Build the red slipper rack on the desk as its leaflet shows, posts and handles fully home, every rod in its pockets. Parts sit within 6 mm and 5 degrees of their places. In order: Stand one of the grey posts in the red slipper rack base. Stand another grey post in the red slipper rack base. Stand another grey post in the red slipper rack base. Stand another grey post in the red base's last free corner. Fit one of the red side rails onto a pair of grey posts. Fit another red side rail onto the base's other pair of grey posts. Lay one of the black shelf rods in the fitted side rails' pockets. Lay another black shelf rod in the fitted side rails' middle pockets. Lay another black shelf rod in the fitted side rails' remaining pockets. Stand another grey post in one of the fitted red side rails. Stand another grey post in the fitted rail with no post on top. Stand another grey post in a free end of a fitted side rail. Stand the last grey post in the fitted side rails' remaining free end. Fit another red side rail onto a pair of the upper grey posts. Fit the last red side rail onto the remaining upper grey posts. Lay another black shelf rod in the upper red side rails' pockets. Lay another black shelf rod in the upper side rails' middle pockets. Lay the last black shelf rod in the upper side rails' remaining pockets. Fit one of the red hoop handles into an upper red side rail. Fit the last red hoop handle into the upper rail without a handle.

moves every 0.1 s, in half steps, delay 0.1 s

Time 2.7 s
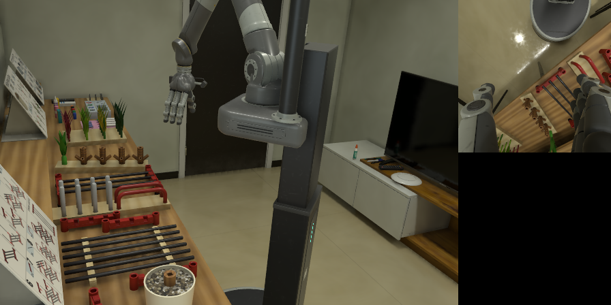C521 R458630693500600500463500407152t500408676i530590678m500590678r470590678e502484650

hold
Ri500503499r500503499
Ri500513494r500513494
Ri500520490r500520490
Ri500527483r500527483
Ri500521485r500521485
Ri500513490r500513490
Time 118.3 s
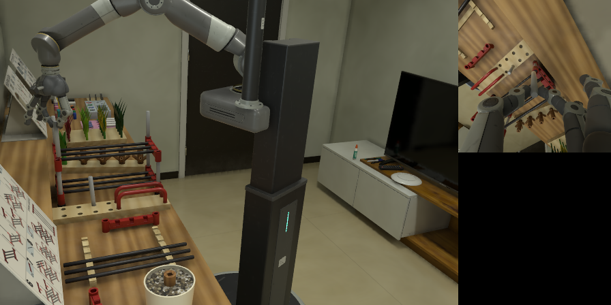C521 R351625622500600500405500532010t500482675i530595676m500515678r470594676e440513624

R497528503501500504500
R498526501
R500526500
R500526500
R500516500
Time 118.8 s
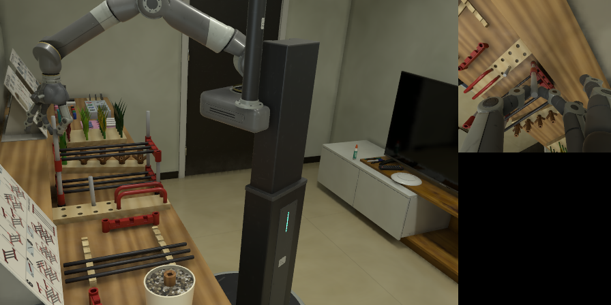C521 R350633622498600501405498532010t500482675i530595676m500515678r470594676e439516624

hold
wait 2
R502504499t500507497m500488495
Rt500502499m500496499
Rt500499500m500501500
R500502500t500498500m500502500
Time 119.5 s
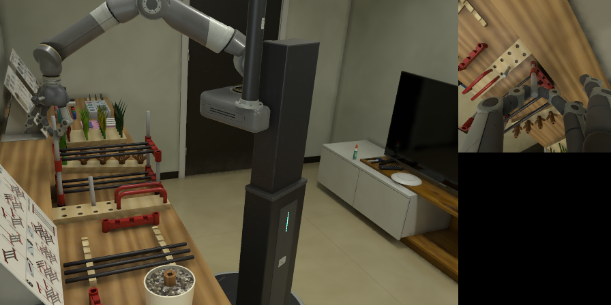C521 R350634622498600501405497532011t500481675i530595676m500516678r470594676e438517624

R500498500t500497500m500503500
R501490502t500496500m500504500
R501474502500498500500t500494500i500514493m500506500r500514493
R503456501500496500500t500496500i500520489r500517491
R502428499500492500500i500520488r500521488
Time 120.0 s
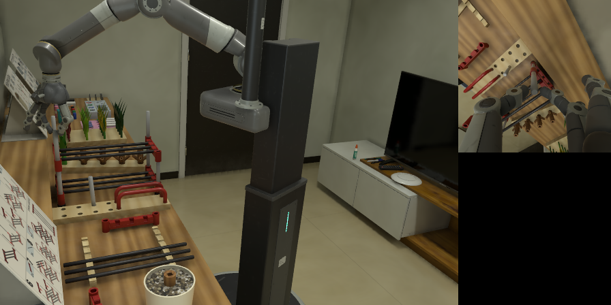C521 R350630622498600501405498531023t500476675i530602673m500522678r470601673e439516624

R504406499502488499500i500516489r500514491
R510394499501484497500i500511491r500512491
R515392499499482498500r500508493
R520394498499482498500
R532398496499480498500i500502498
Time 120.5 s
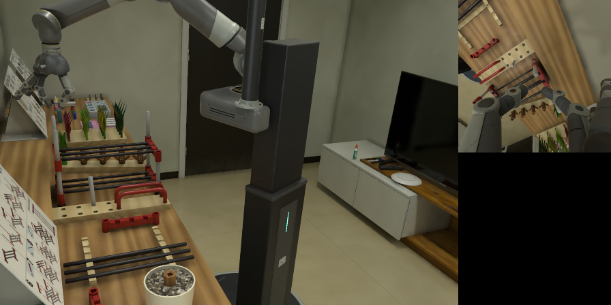C521 R352603622497600501402497518026t500474675i530623658m500524678r470623659e447504625

R554412493501480497500
R573432491501480497500
R582480488499478498500
R582530488499478498500
R565574492501478496500
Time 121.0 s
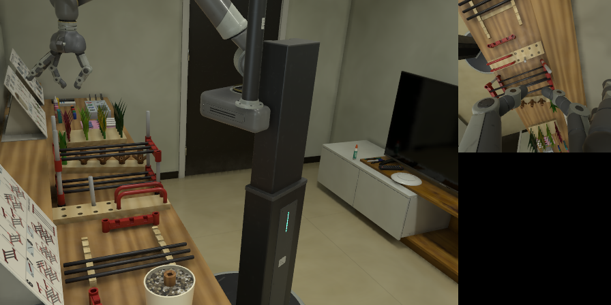C521 R370588620498600500400498498026t500474675i530624657m500524678r470624657e463487627

R544596494501478497500
R528606495499478498500e479516494
R522606497499478498500
R518606498499478498500
R512608498500480500500
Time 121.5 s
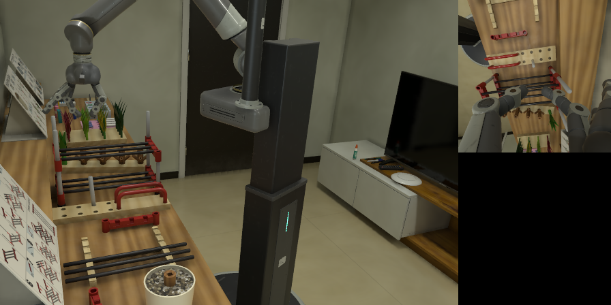C521 R380615618500600501403500477026t500474675i530624657m500524678r470624657e462488626

R508608499500480500500
R508606498500480500500
R506606500498482501500
R504608501498482501500
R503606501501484502500
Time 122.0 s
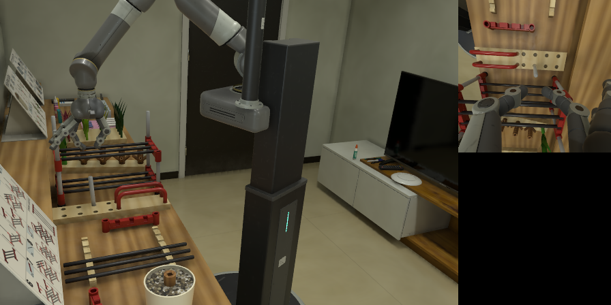C521 R382645618501600500409501459026t500474675i530624657m500524678r470624657e449501627

R502598499501486502500
R501576497499492503500
R500552500499496503500
R501526502
R503508501500500500500
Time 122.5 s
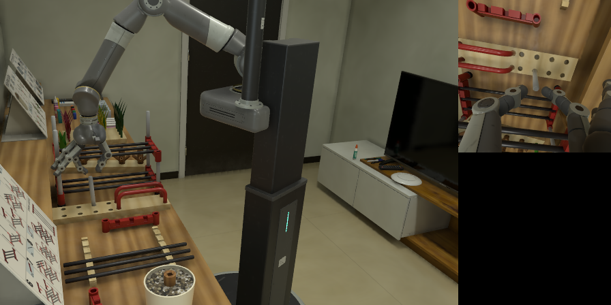C521 R383667618500600500413500451026t500474675i530624657m500524678r470624657e439515627

R500498500
hold
R498500501
R495508504
R490516509
R490528509
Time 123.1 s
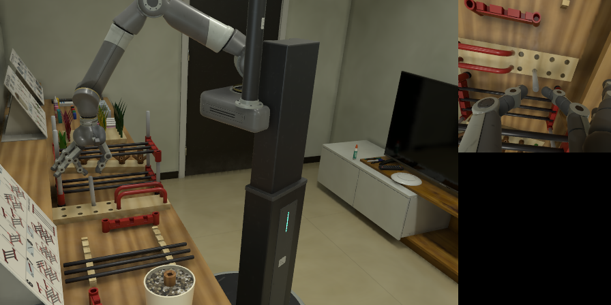C521 R382667618500600500413500451026t500474675i530624657m500524678r470624657e438517628

R492536509
R495534504
R498526501
R500514500
hold
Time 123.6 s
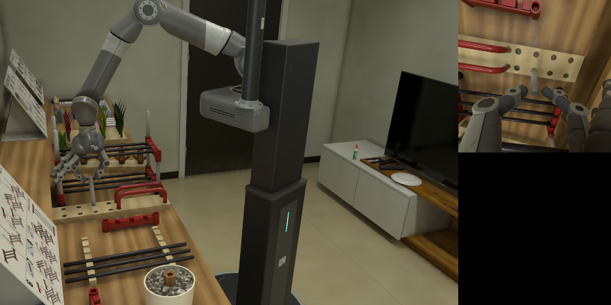C521 R380676620501600500413501451026t500474675i530624657m500524678r470624657e434524628

hold
Rt500503500m500496500
Rt500504500m500495500
Rm500495500
Rt500504501m500495500
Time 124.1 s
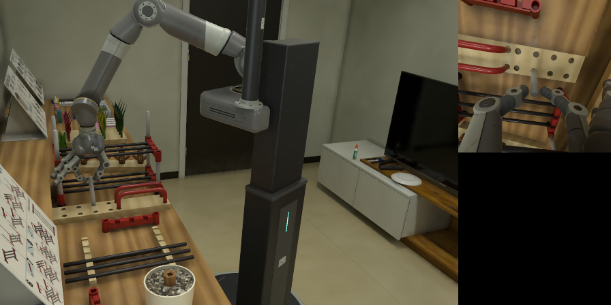C521 R380676620500600500413500451020t500477675i530624657m500520678r470624657e434524628

Rt500504501m500495500
Rt500504500m500495500
Rt500501500m500499500
Rt500504498i500498502m500494497r500499501
Rt500508497i500494505m500488495r500495505
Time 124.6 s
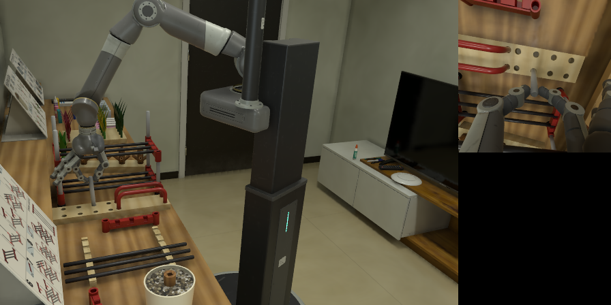C521 R380676620500600500413500451013t500480676i530624657m500516679r470624657e434524628

Rt500511496i500493506m500484493r500493506
R500494500t500510496i500492506r500492506
R500472500t500510496i500492506m500484494r500492506
R500446500i500492506r500492506
R506422504501500502500i500492505r500492505
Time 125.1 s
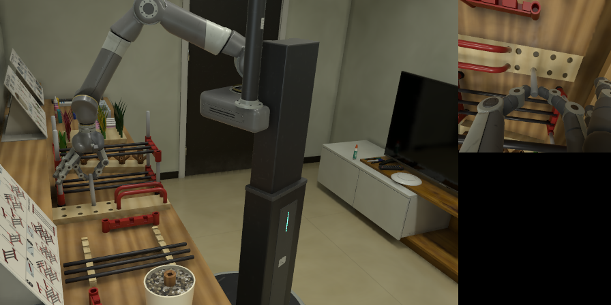C521 R380672620500600500413500451010t500482675i530614665m500515678r470614665e435523628

R513410508i500492505r500492505
R525408517503500501500i500492505r500492505
R537412524503500501500i500492505r500492505
R551422534503500501500i500491504r500492504
R562434543
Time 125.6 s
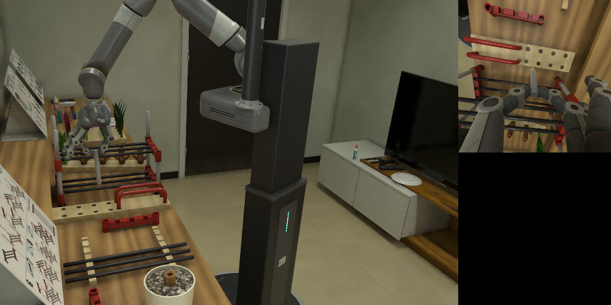C521 R386648624497600501413498451010t500482675i530601673m500515678r470602673e447503630

R570450549503500501500i500495502r500497501
R575460549r500497501
R578466552503500501500
R579466554503500501500e560454510
R579468554504502501500e562458509
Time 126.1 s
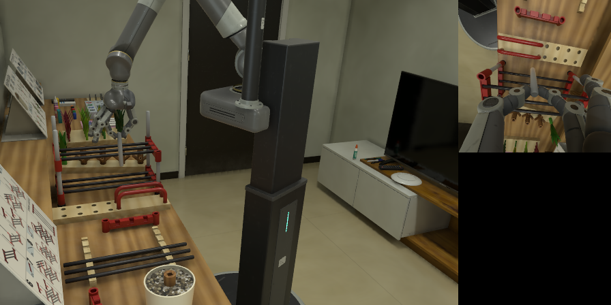C521 R406636638495600503413497451010t500482675i530595676m500515678r470595676e463486637

R578468552e564460515
R579468554503500501500
R579468554
R576470551503500501500
R570474547
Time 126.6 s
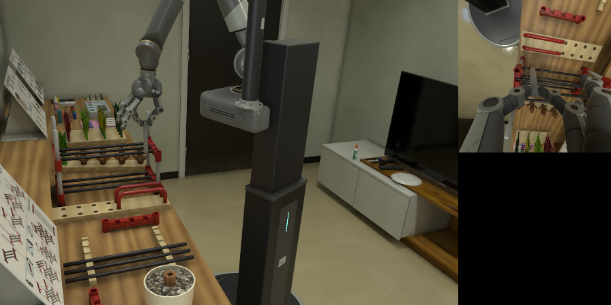C521 R428627653492600505413496451010t500482675i530595676m500515678r470595676e482474641

R551486534
R530498520
R511502509
R501502502502500499500
R500500500502500499500
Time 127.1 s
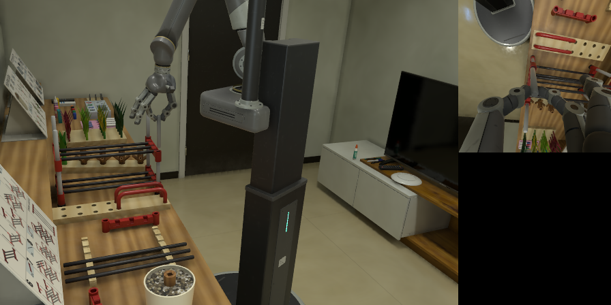C521 R438624659492599506413496451010t500482675i530595676m500515678r470595676e492470643

hold
R498502501
R498512501498500501500
R499524503499500503500
R499528503
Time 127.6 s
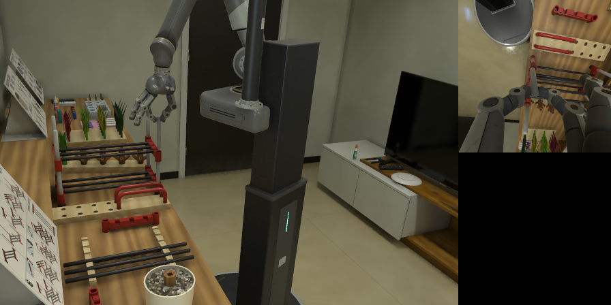C521 R438626659492599506413496451010t500482675i530595676m500515678r470595676e491471643

R500526500
R500524500
R500526500
R500516500
hold
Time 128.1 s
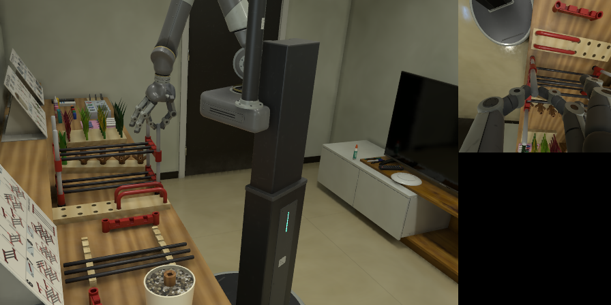C521 R437634660491599506413495451010t500482675i530595676m500515678r470595676e483474645

hold
hold
R500502500498500501500t500509497m500489495
R500502500t500498502i500499501m500496500r500499501
Rt500471509i500498501m500518506r500497501
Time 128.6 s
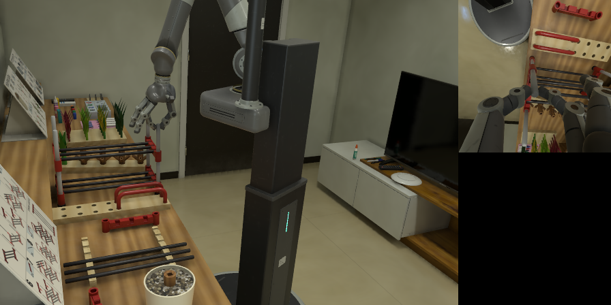C521 R437634660491599506413495451010t500482675i530595676m500516678r470595676e483474645

Rt500445507i500497502m500552507r500496502
Rt500438499i500497501m500566500
Ri500497501m500544497r500498501
Rt500473493m500525495
Rt500486495m500515495
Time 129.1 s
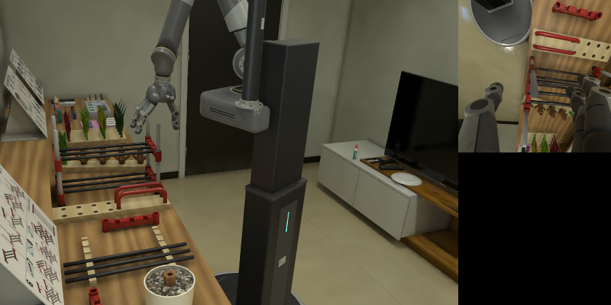C521 R437634660491599505413495451136t500419680i530591678m500578682r470591678e483475646

Rt500491497
R500498500t500497498i500497500m500503498r500497500
R499484498t500507499i500489500m500491499r500489500
R498466494t500510499i500488500m500489500r500488500
R493454471t500510499i500489499m500490499r500489499
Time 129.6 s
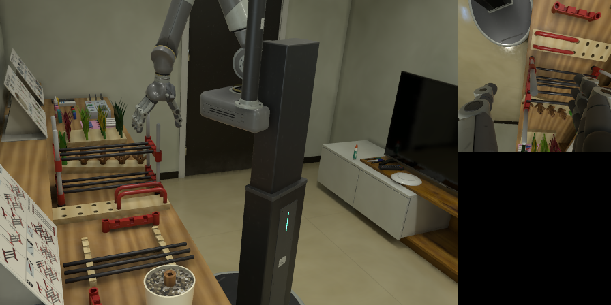C521 R437631659491599505413495451144t500415677i530582679m500582679r470583679e484474645

R487454441499500503500t500508499i500489499m500490499r500489499
R485474416t500507500i500489500m500489500r500488500
R485502402496500501500t500506500i500487500m500488500r500487500
R489518396496500501500t500507499i500487500m500488500r500487500
R496522396497500503500t500508499i500488500m500488500r500488500
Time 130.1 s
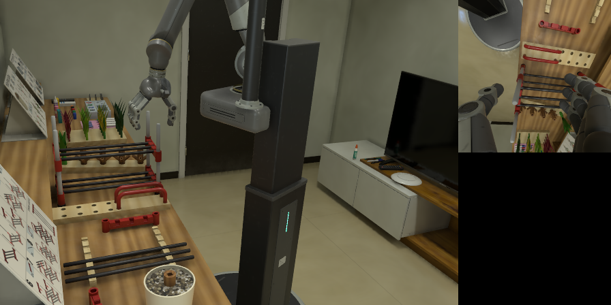C521 R434625639489599504413493451115t500426676i530563678m500565678r470564678e491470637

R504520396497500503500t500509500i500487500m500488500r500487500
R510520396497500503500t500509500i500488500m500488500r500487500
R506522395495500504500t500510500i500488500m500488500r500488500
R501522394t500511500i500488500m500488500r500488500
R498520396494500502500t500511500i500488500m500488500r500488500
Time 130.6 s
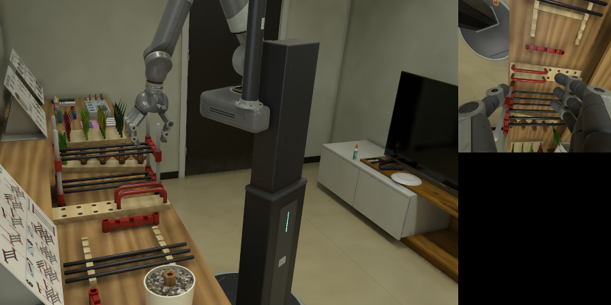C521 R435631610487599502413489452084t500439676i530545678m500546678r470544678e486473623

R496520398t500511500i500488500m500488500r500488500
R496520396495500504500t500512500i500488500m500488500r500488500
R495522394t500512500i500495500m500489500r500495500
R496520396495500504500t500512500i500495500m500495500r500495500
R494520397495500504500t500512500m500496500
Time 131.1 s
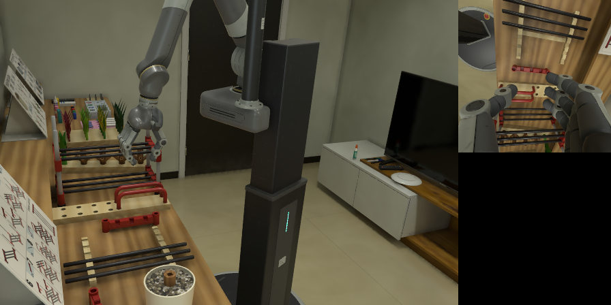C521 R434637581485599499413486453050t500456676i530530678m500529678r470529678e482479606

R496520396495498504500t500512500i500497500r500497500
R496520396495498504500t500501500i500499500m500499500r500499500e507532432
R496520396495500504500t500503499i500497500m500497500r500497500e510534434
R496520396t500506500i500499500m500499500r500499500e507536439
R494520399497500503500t500505500e506538441
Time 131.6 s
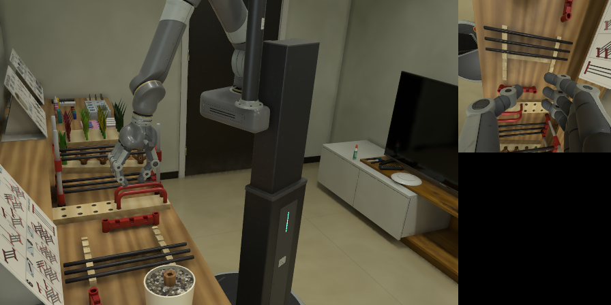C521 R433643552482598496414482453037t500465676i530526678m500526678r470525678e483488588

R494520397495500504500t500505500r500501500e507538443
R496520396495500504500i500499500m500499500r500499500e507542445
R498520396495500504500i500501500m500501500r500501500e509544449
R496520396495500504500
R496520396495500504500i500501500m500501500r500501500
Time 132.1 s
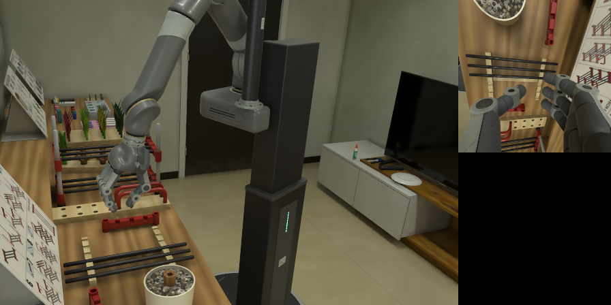C521 R431649523480598493414479454031t500471676i530526678m500526678r470526678e485499572

R496520396e499552458
R496520396497500503500e487554466
R494524399495500504500e483560468
R495530401495500504500e483568468
R496542404495500504500e484578465
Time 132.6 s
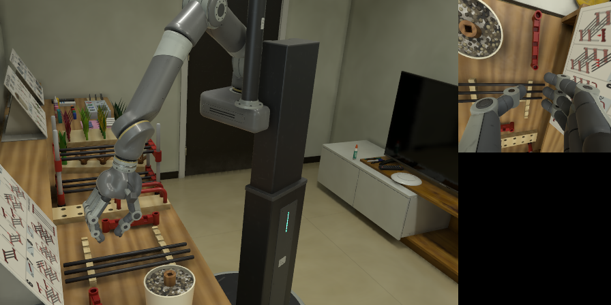C521 R430655495477597491414475455032t500471676i530526678m500526678r470526678e484515560

R494554411e485588467
R495572426495500504500e486598469
R495584441e486604475
R497594459e490604482
R498596473495498504500
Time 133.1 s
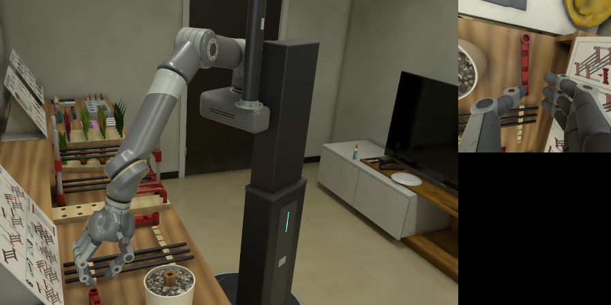C521 R429673474475596489415473456032t500471676i530526678m500526678r470526678e480541551

R500580487
R499556498
R498530501498500501500
hold
R500500500
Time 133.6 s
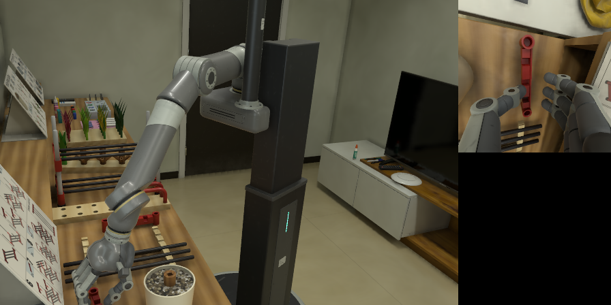C521 R429690471474596487415471456032t500471676i530526678m500526678r470526678e479560549

hold
R501500502
R505510503
R510526505500498500500
R510540505
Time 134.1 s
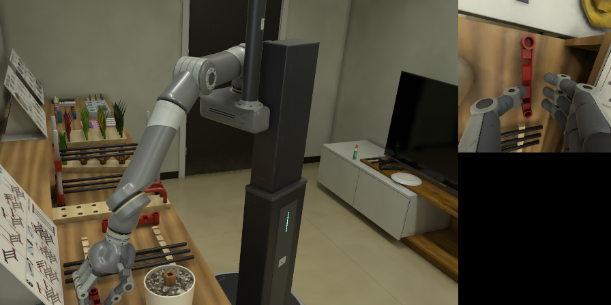C521 R429691472474596487415471456032t500471676i530526678m500526678r470526678e480560549

R505550503
R503548501
R501540502
R500522500
R500508500
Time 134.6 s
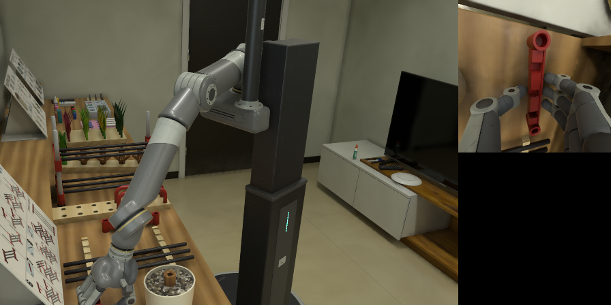C521 R430703472474596487415471455031t500472675i530526678m500526678r470526678e480571549

R500504500
hold
Rt500501501i500498500m500497500r500498500
Rt500504501i500495500m500495500r500495500
Rm500495500
Rt500504500i500495500m500495500r500495500
Rt500505500i500495500m500495500r500495500
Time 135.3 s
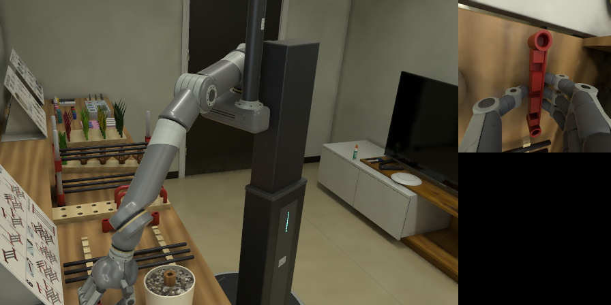C521 R431703472475596487415471455023t500476676i530522678m500522678r470523678e480572549

Rt500500501i500495500m500499500r500495500
Rt500502499i500500499m500499499r500500499
Rt500505498i500499499m500497499r500499499
R500502500t500508497i500497499m500496499r500498499
R500484500m500496499r500497499
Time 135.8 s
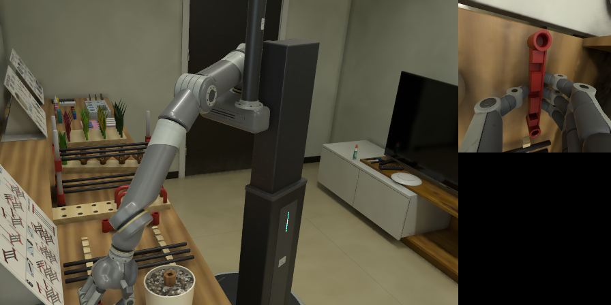C521 R430703472474596487415471455020t500477676i530521678m500520678r470521678e480572549

R501464502i500496499m500495499r500496499
R497432505e490424501
R495408512
R487394519
R485396530
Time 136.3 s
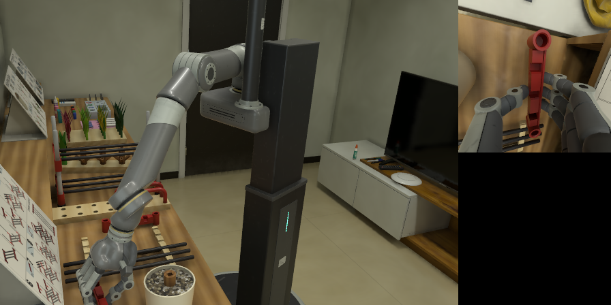C521 R430687474474596486416470455019t500478676i530520678m500520678r470520678e479557549

R478400541502502499500
R472406551
R466414564501502497500
R463424573
R457436581502502499500
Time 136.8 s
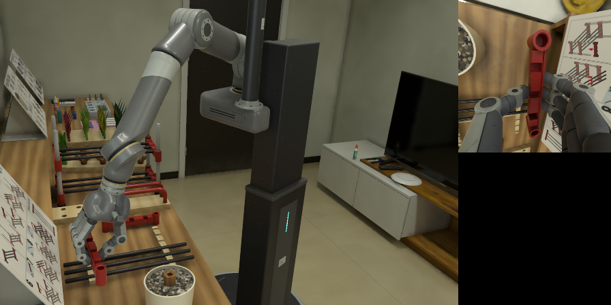C521 R422662487474596486415471456019t500478676i530520678m500520678r470520678e475529558

R454446584
R451456589502502499500
R450462592
R451468594501502497500
R451470594
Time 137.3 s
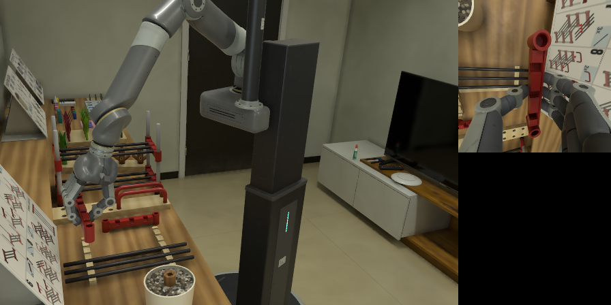C521 R409649511474596487415471457019t500478676i530520678m500520678r470520678e469512573

R451470594502502499500
R451470594
R450470592500502500500
R450470592
R451470594
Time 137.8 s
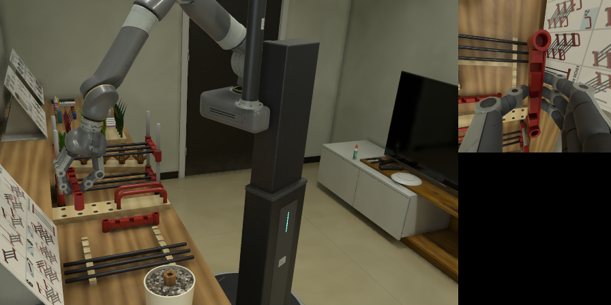C521 R395641536474596487414471458019t500478676i530520678m500520678r470520678e462503590

R451470594501502497500
R450470592
R450470592
R451470594500502500500
R451470594
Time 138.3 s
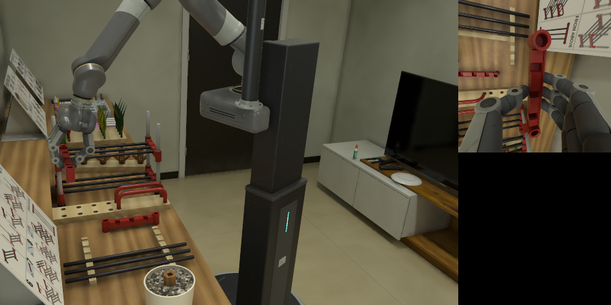C521 R381633562475596488413472459019t500478676i530520678m500520678r470520678e456497610

R450470592500502500500
R448470593
R451472594502502499500
R451470594
R451470594500502500500
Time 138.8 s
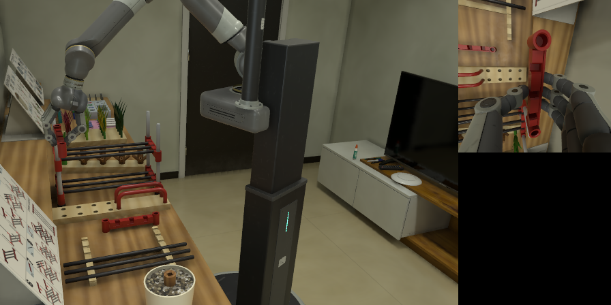C521 R367625588474596489413472460019t500478676i530520678m500520678r470520678e454495628

R450470592
R451472594
R450470592500502500500
R450470592
R451472594
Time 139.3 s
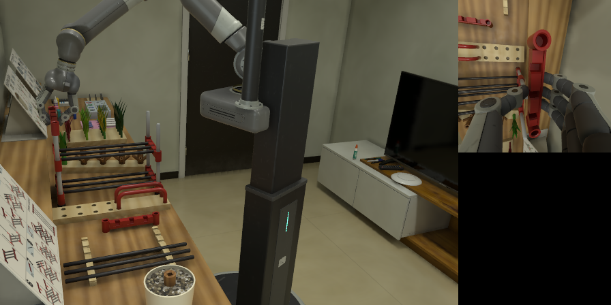C521 R353616613474596489412472461019t500478676i530520678m500520678r470520678e452497643

R451472594500502500500
R450474592
R456500584
R462534571
R474552544e475544525
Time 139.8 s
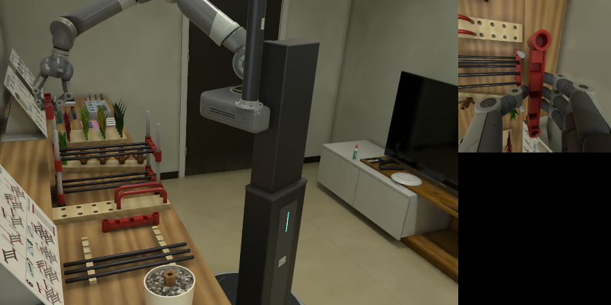C521 R340613638475596489412472462019t500478676i530520678m500520678r470520678e448504654

R489550518e482530514
R501530502e490514503
Re497502499
hold
hold
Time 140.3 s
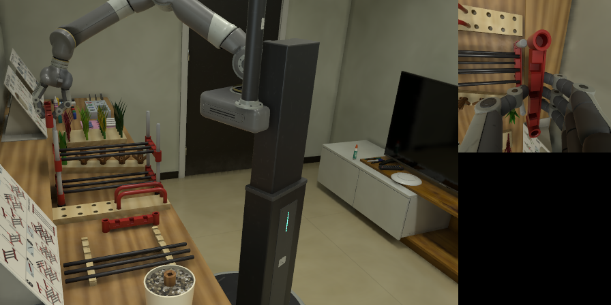C521 R338622642474596489412472462019t500478676i530520678m500520678r470520678e444511658

R513508506501502497500
R525516513
R520522510
R508526506
R500532500499500498500
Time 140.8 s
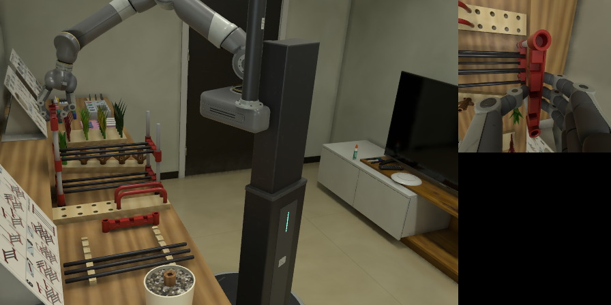C521 R342625644475596490411473463019t500478676i530520678m500520678r470520678e445510658

R499532498
R500518500
hold
R502502499
hold
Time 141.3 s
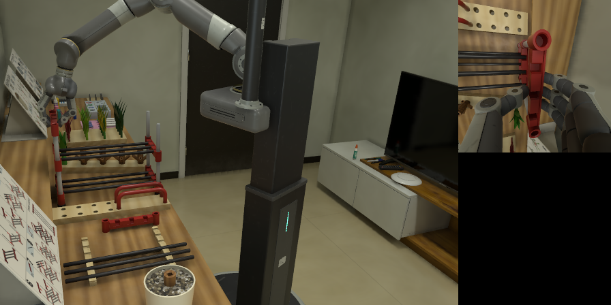C521 R341630644476597490411474463019t500478675i530520678m500520678r470520678e443513659

hold
R501504502t500504499i500498499m500497499r500498500
Rt500501500i500499500m500499500r500499500
R500502500t500499500i500501500m500501500r500501500
Rt500497500i500503500m500503500r500503500
R500498500t500496500i500504500m500504500r500504500
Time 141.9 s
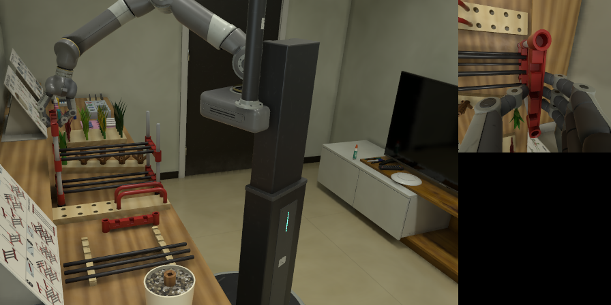C521 R341630644476597490411474463021t500477676i530521678m500521679r470521678e443513659

R500490500t500495500i500505500m500506500r500504500
R500474500r500503500
R504460499r500502500
R516440491
R534432481500498500500m500500499r500501500
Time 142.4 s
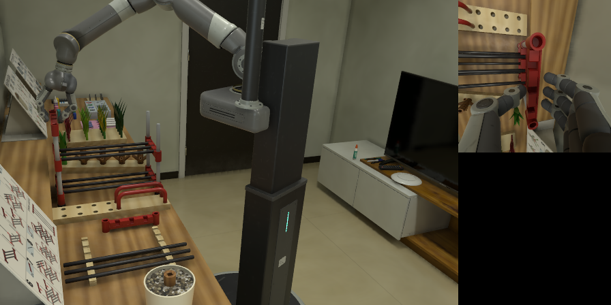C521 R342624643476597490411474463032t500472676i530526678m500527679r470526678e444511659

R556458465504490499500
R575498452505480496500
R579526447505472496500
R579538451505468496500
R581542453505464496500
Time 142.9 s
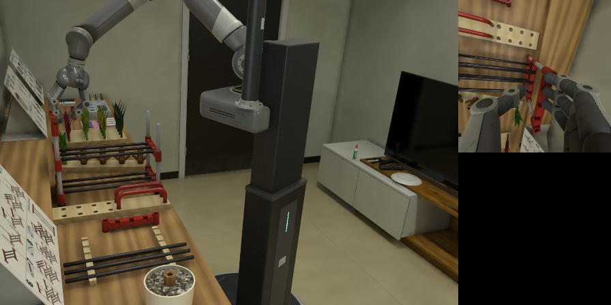C521 R360620632479597490418477448032t500472676i530526678m500527678r470526678e454498656

R580542449505462496500
R578542449504460494500
R578542449504460494500
R579542451505460496500
R579542451503458497500
